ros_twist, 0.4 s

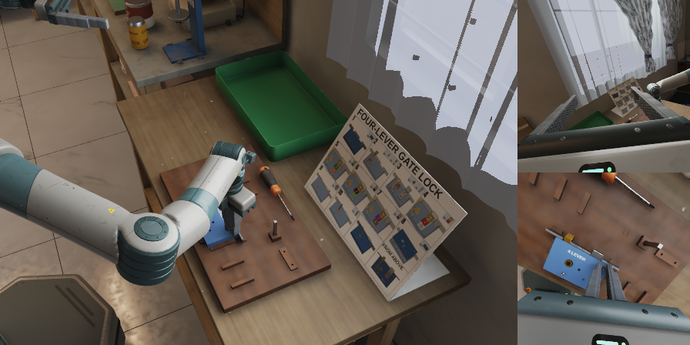R 505 -531 57, 0 1 -100, -1 -100 -1, 13. L 557 -101 512, 56 -83 -7, -83 -55 -12, 128. Base. Camera -51 -1135 1125, 51 47 -72, 67 -74 0

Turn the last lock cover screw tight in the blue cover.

right_twist: {linear: {x: 0.001, y: 0.000, z: 0.002}, angular: {x: 0.00, y: 0.00, z: -2.13}}
right_gripper: {position: 0.000}
left_twist: {linear: {x: 0.000, y: 0.000, z: 0.000}, angular: {x: 0.00, y: 0.00, z: 0.00}}
left_gripper: {position: 0.128}
cmd_vel: {linear: {x: 0.000, y: 0.000}, angular: {z: 0.000}}
